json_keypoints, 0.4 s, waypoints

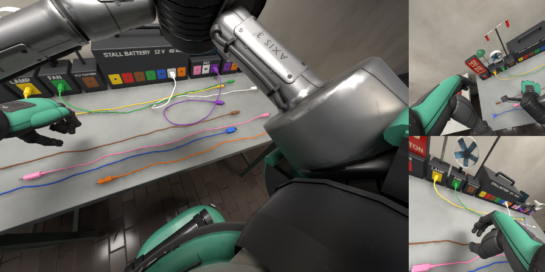R 473 105 86, 9 2 -100, 78 -63 6, 19, tips 15 30 125, 24 64 125, 6 63 125, -10 40 66, -21 39 59. L 410 259 440, 0 0 -100, -100 0 0, 96, tips 15 12 123, 21 -106 124, 4 -106 125, -13 -107 122, -28 -104 102. Base. Head -34 46. Camera 154 -45 389, 41 -39 -82, -55 -82 12
{"right": {"points": [462.3, 102.3, 205.4, 458.0, 117.2, 84.8, 488.4, 92.8, 87.0], "thumb": [15.1, 29.6, 124.9], "index": [23.7, 63.7, 125.0], "middle": [6.3, 63.5, 125.0], "ring": [-9.7, 40.0, 65.9], "little": [-21.3, 39.4, 59.4]}, "left": {"points": [410.2, 259.1, 559.8, 352.3, 259.4, 439.7, 468.3, 259.5, 439.8], "thumb": [15.0, 12.0, 123.1], "index": [21.1, -105.7, 124.2], "middle": [4.0, -106.2, 125.3], "ring": [-12.5, -106.9, 121.5], "little": [-28.1, -104.4, 102.2]}, "base": [0.0, 0.0, 0.000], "head": [-0.601, 0.801]}

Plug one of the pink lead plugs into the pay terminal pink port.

{"right": {"points": [437.7, 180.4, 169.4, 425.4, 193.3, 49.2, 463.5, 185.6, 50.8], "thumb": [15.3, 29.5, 124.2], "index": [23.2, 63.2, 125.4], "middle": [6.2, 64.0, 125.3], "little": [-20.7, 39.4, 58.7]}, "left": {"points": [410.6, 259.1, 559.2, 352.7, 259.3, 439.2, 468.7, 259.4, 439.3]}}
